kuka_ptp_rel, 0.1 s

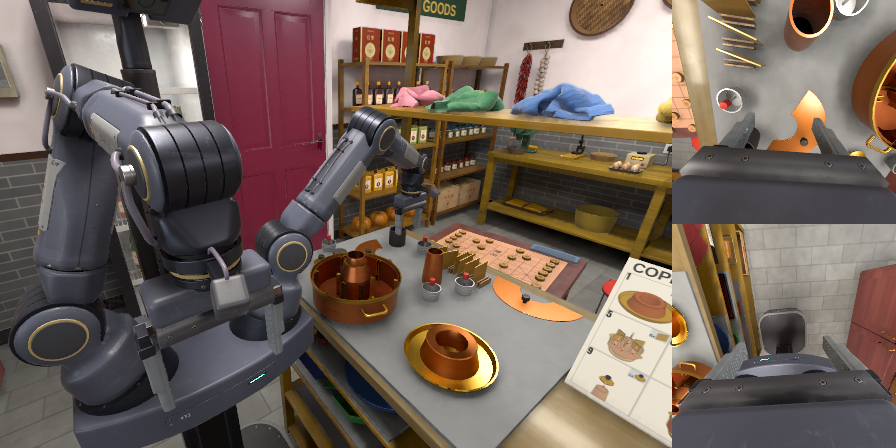R joints 91 -42 99 92 22 84 6, 375 -39 1172, 0 0 -100, 0 -100 0, 110. L joints 79 25 -29 73 18 66 -108, -2 709 1001, 0 -1 -100, 0 -100 1, 83. Torso joints 563. Base. Camera 664 -105 1458, -73 56 -40, 61 79 -1

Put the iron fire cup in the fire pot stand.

L: PTP_REL {A1 3.60, A2 3.06, A3 0.45, A4 -5.47, A5 1.61, A6 2.66, A7 -1.71}
